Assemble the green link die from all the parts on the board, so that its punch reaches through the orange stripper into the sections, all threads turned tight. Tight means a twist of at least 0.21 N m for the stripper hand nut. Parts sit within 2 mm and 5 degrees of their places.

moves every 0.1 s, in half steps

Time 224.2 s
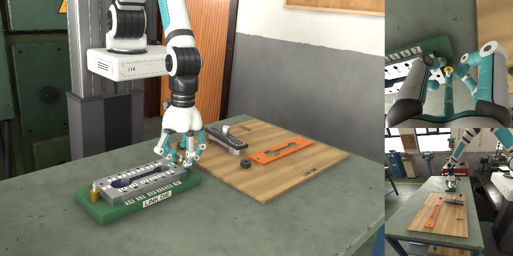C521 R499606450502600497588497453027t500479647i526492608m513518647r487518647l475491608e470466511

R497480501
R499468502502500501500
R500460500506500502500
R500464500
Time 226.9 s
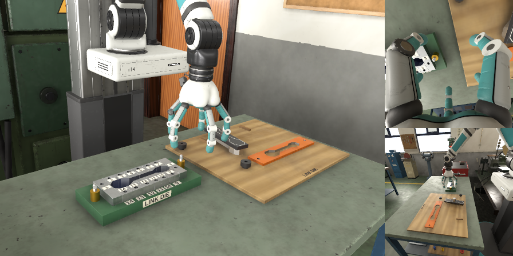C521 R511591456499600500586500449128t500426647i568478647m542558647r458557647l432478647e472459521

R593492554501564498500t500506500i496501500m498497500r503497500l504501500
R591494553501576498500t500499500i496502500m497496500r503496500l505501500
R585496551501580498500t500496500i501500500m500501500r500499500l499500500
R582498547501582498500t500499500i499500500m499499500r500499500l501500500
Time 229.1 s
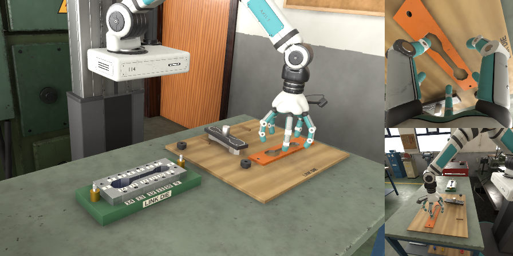C521 R578605494500600500424500435116t500433647i563480647m539553647r461553647l437480647e508478532

hold
hold
hold
R497506501
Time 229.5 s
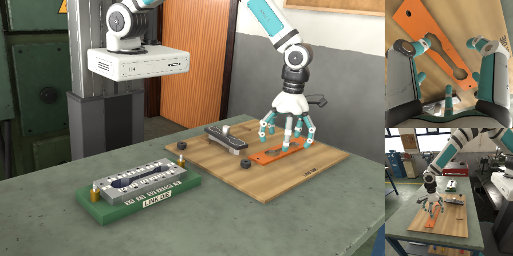C521 R578606494500600500424500434116t500433647i563480647m539553647r461553647l437480647e508478531

R497516501
R498524499
R496526498
R496522500
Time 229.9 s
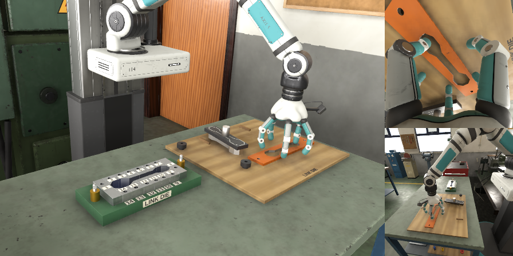C521 R578611494500600500424500434116t500433647i563480647m539553647r461553647l437480647e510481530

R497514501
R497508501
hold
hold
Rt500505500i498501500m499498500r502498500l502501500
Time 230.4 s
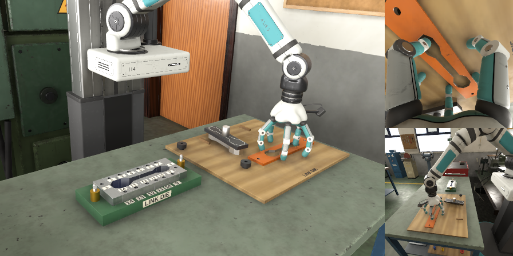C521 R578612494500600500424500434116t500433647i562480647m539553647r461553647l437480647e510482530

Rt500508500i494502500m497495500r504495500l506502500
Rt500511500i491503500m495492500r506492500l509503500
Rt500509500i489503500m493491500r507491500l511503500
Ri489504500m493491500r507491500l511503500
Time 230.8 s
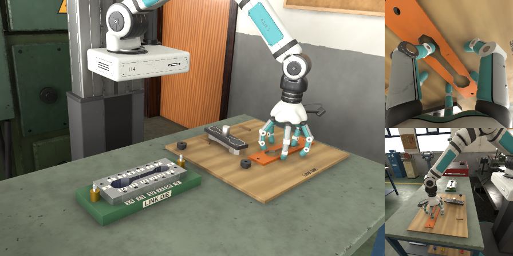C521 R578612494500600500424500434100t500445647i555482647m536548647r465548647l444482647e510482530

Rt500505500i489504500m500501500r500501500l511504500
Rt500507500i489504500l511504500
Rt500509500i488504500l511504500
Rt500511500i488503500l512504500
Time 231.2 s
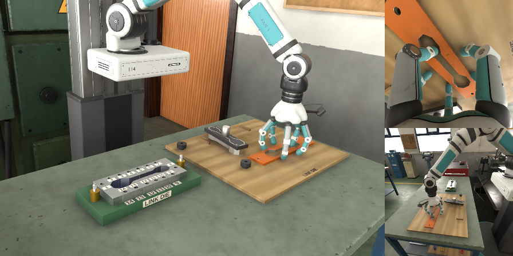C521 R578612494500600500424500434097t500453647i544486647m537549647r464549647l453485647e510482530

Rt500511500i488504500l512503500
Rt500511500i489503500l513504500
Rt500507499i494502499l512504499
Rt500506499l507502499
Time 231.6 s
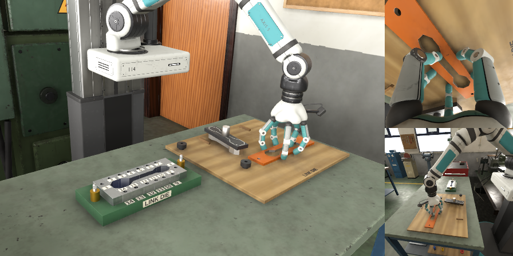C521 R578612494501600500424501435089t500465647i536489647m536550647r464549647l464489647e510482530

Ri499500499
Rt500512496i482506493m489485498r511485498l518505493
Rt500522489i466511483m478470492r522470492l533510483
Rt500528483i457514472m470460483r529460483l542514472
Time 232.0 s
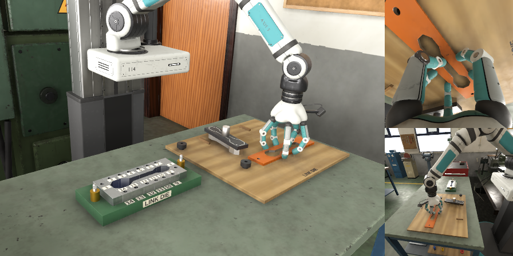C521 R578612494500600500424500434062t500483640i533490646m533537645r467537645l467490646e510482530

Rt500519488m472467485r528467485l541513473
Rt500506497i462510475m476479489r525479488l539510476
Rt500497504
Rt500494505i464510478m478486491r523485491l536510478
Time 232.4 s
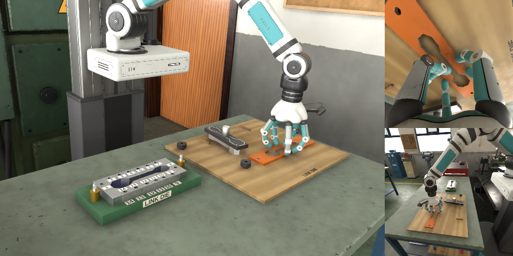C521 R578612494501600500424500434046t500493634i531491646m532528644r467528644l468491645e510482530

R498498499500500500500i466510479m479488492r522487492l534510480
Ri466510480m479488493
hold
hold
Rl534509480
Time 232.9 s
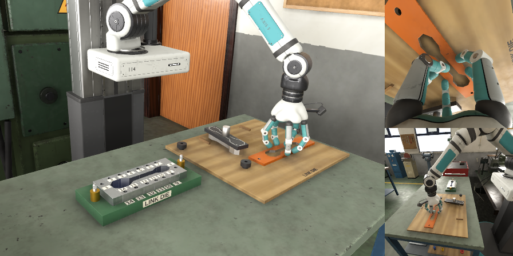C521 R578612494501600500424500434048t500490636i531492646m532528644r467528644l468491645e510482530

Rt500499500i467509481m480489493r521488493l533509481
Rt500498501i469508483m482491494r519491494l531508483
Rt500497502i471508484m483493495r518492495l529507485
R497498501
R497496501i470508484m482492495r519491495l530508484
Rt500500499
R497494501l530507484
R497492501
R498488499t500502499i467508481m480489493r520488492l532507482
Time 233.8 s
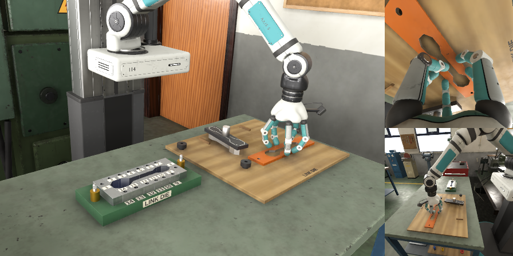C521 R578611494500600500424500434050t500487637i532493646m532529645r467529645l468492646e510482530

R498484499t500504498i465509478m478486491r522485490l535508479
R498482499
R497480501t500501500i466508480m479487492r522487492l534508480
R498480499t500498502i467508481m480489493r521489493l532508482
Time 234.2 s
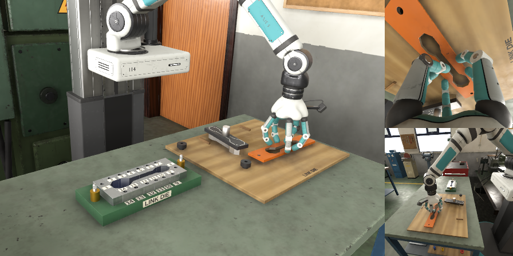C521 R578609494500600500424500434048t500490636i532492646m532528645r467528645l468491646e509480531

R498484499t500496503i470507484m482492495r519492495l529508484
Rt500495503i472506485m484494496r517494496l527507486
Rt500496503i474506487m485496497r516496497l525506488
Rt500497502i475505488m486497497r515497497l524505488
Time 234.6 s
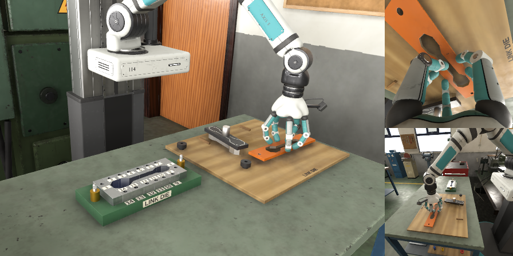C521 R578608494500600500424500434052t500485639i532493646m532529645r467528645l468492646e509480531

Ri476505488
R497488501t500498500i477504489m487498498r514498497l523504489
R496478500t500498500m488499498r513498498l522504490
R494460498t500499500m487498498r514497497l523504489
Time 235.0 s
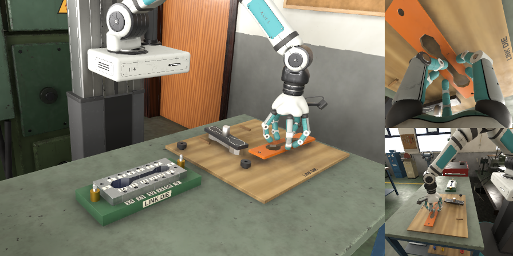C521 R578606494500600500424500434054t500483640i532494646m532529645r467529645l468493646e508479531

R489444495t500503498i472505485m484493495r517493495l527505486
R474432485500502500500t500507496i467506481m480488493r520488492l532506482
R454428475t500507496i467507480m480487492r521487492l533507481
R433434459500502500500t500504498i467507481m480488493l532507481
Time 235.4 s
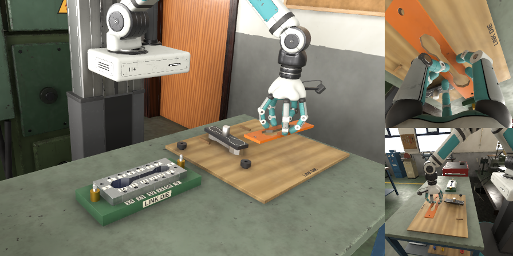C521 R571592489501600500424500435049t500489636i532493646m532528645r468528645l468492646e501471532

R414446447t500499501i468507482m481490494r519490494l531507483
R402464438500498500500t500496502i471506484m483493495r518492495l528506485
R397478436500494500500t500495503i474505486m485495496r516495496l525505487
R395488435500492500500t500495503i475505488m486497497r514497497l524505488
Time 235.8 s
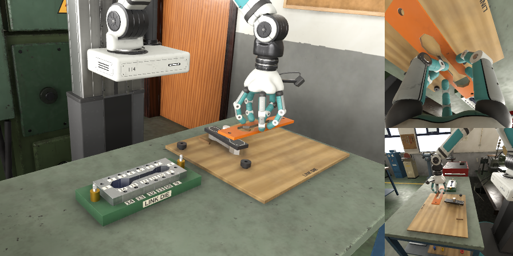C521 R550587476501600500425501433051t500485639i532493646m532529645r468528645l468492646e489463530

R395492435500492500500t500498501i474505486m485496496r515495496l525505487
R395494435499494502500t500501499i472505485m484494496r517493495l527505486
R395494435499494502500t500503498i471506484m483492495r517492495l528506485
R395494435500494500500t500504498i469506483m482490494r519490494l530506483
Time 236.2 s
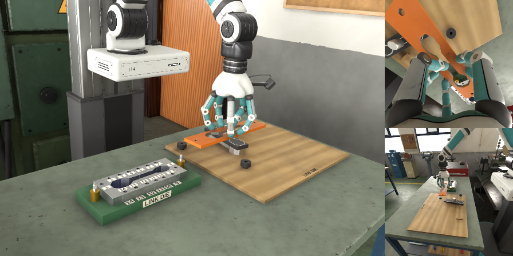C521 R527586461501600500429501430051t500486638i532493646m532529645r467529645l468493646e479460525

R395494435500494500500i469507482m481490494l531506483
R395494435t500501499m482491494l530506483
R395494435499496502500t500499501i471506484m483492495r518492495l528506485
R397496436t500497502i473505486m484494496r516494496l526505486
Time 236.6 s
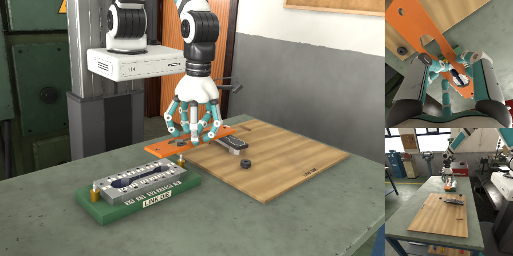C521 R504586446501600500432501427050t500487638i532493646m532529645r467529645l468493646e469460519

R397498436t500497502m485495496l526505487
R402502440500504500500i474505487m485496497r515495496l525505487
R408506445500508500500i475505487m486496497r515496497l524505488
R426514454499510502500i474505486m485495496r515495496l525505487
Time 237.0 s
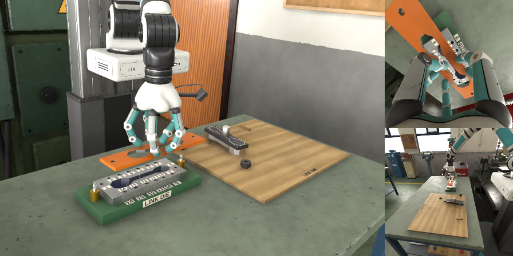C521 R483589433501600501429501430052t500485639i532494646m532529645r467529645l468493646e461463511

R445518466499510502500i473505486m485494496r516494496l526505487
R468518483497508501500t500501499m484494496l527505486
R487514495r517493495
R497508501i472505485
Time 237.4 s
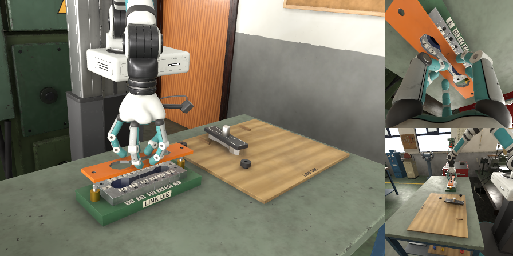C521 R477594429500600500426500433052t500485638i532494646m532529645r467529645l468493646e459466507

R499498502500500500500t500501499i471506484m483492495r518492495l528506485
R499494502t500502499i470506483m482491494r518491494l529506484
Ri469506483m482490494r519490494l530506483
Ri469506482m481490494
R501496503501500498500i470506483m482491494l530506484
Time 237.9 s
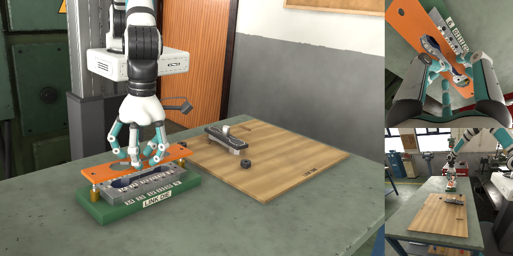C521 R477594429500600500426500433050t500487637i532493646m532529645r467529645l468493646e459467506

R500502504t500499501i471506484m483492495r518492495l528506485
R498504504500500496500t500498501i472506485m484493495r517493495
R498504504500500496500t500498501i473505485m484494496l527505486
R498504504t500498501i473505486m485495496r516494496l526505487
